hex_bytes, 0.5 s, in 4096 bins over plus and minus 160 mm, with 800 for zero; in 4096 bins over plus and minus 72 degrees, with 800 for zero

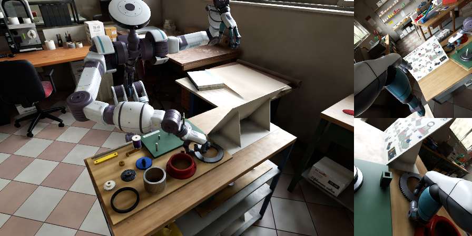R 100 735 761, 5 100 -1, 100 -5 -2, 7, tips 24 40 132, 27 81 135, 9 55 79. L 306 322 1308, 0 100 0, -49 0 87, 119, tips 21 14 152, 30 -130 154, 6 -130 154. Base. Camera 746, 0 56 83, 100 0 0

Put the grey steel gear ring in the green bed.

7AB83368E9627FF7BBFFF8048187E97FD7EB7F5800800800800800800800800800000800800800800800800800800800800800800
